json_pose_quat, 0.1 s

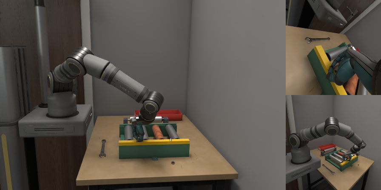R 408 -186 76, 0 0 -100, -37 93 0, 4, tips 15 26 91, 15 47 92, 6 38 53. Base. Camera 342 -1092 465, 9 97 -21, 100 -9 1
{"arm": {"position": [0.408, -0.186, 0.076], "rotation": [0.001, -0.187, 0.982, -0.002], "gripper": 0.004, "thumb": [0.015, 0.026, 0.091], "index": [0.015, 0.047, 0.092], "middle": [0.006, 0.038, 0.053]}, "base": [0.000, 0.000, 0.000]}

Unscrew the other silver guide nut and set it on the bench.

{"arm": {"position": [0.407, -0.187, 0.076], "rotation": [0.001, -0.348, 0.937, -0.002], "gripper": 0.000, "thumb": [0.015, 0.028, 0.090], "index": [0.016, 0.045, 0.091], "middle": [0.006, 0.037, 0.053]}}
